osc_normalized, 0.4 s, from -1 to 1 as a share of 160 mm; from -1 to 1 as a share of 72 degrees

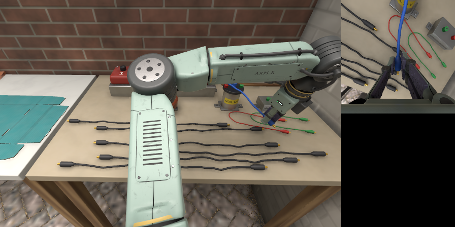R 672 -296 941, 32 1 -95, 55 -81 18, 14. Base. Camera 240 5 1308, 76 4 -64, 6 -100 0

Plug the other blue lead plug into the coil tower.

[0.235, 0.138, 0.402, 0.133, -0.353, -0.147, 0.99, 0.000, 0.000, 0.000]
